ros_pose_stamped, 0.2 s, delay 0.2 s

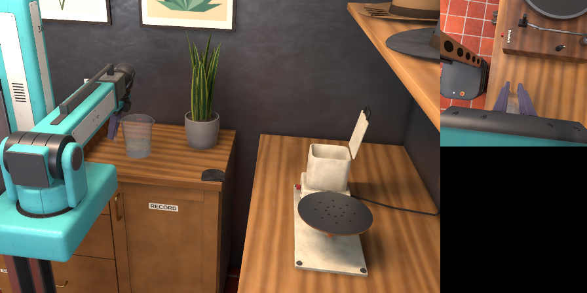R -21 603 115, -27 1 -96, 2 100 0, 22. Camera 603 -860 848, -12 89 -45, 99 14 3
pose: {position: {x: -0.0208, y: 0.6030, z: 0.1152}, orientation: {x: -0.012, y: -0.991, z: -0.001, w: 0.134}}
gripper: {position: 0.0220}

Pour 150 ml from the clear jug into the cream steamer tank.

pose: {position: {x: 0.0107, y: 0.6014, z: 0.1292}, orientation: {x: -0.041, y: -0.992, z: -0.005, w: 0.123}}
gripper: {position: 0.0000}
